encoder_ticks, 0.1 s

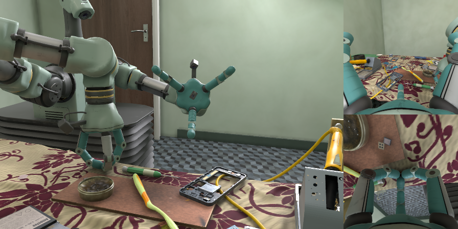R joints -13 116 15 127 -99 90 65, 344 -397 3, 4 -5 -100, -64 76 -6, 6, tips 0 -11 133, 10 5 133, -9 5 133. L joints 73 2 -75 87 -99 -7 -66, 514 -282 167, 18 -93 32, -88 -1 47, 142, tips 0 101 134, 88 -50 134, -87 -50 134. Torso joints 18. Camera 665 -951 292, -28 93 -26, 96 29 0
1898,3373,2221,3493,920,3069,2791,6,0,-11,133,10,5,133,-9,5,133,2876,2075,1196,3033,918,1963,1298,142,0,101,134,88,-50,134,-87,-50,134,18

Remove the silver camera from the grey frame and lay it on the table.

1898,3373,2221,3493,920,3069,2791,17,0,-18,133,16,8,133,-15,9,133,2876,2075,1196,3033,918,1963,1299,142,0,101,134,88,-50,134,-87,-50,134,18
